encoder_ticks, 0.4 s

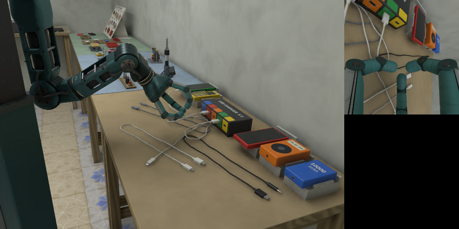R joints 68 -5 128 25 -87 62, 251 -378 943, 11 -80 -59, -79 -43 44, 18, tips 0 -17 136, 15 9 136, -15 9 137. Torso joints 707. Base. Camera -503 -675 1296, 83 38 -41, 42 -91 2
2825,1986,3505,2335,1056,2750,18,0,-17,136,15,9,136,-15,9,137,707,0,0,2048

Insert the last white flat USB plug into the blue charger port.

2881,2055,3483,2317,963,2913,18,0,-18,136,15,9,136,-15,9,137,707,0,0,2048
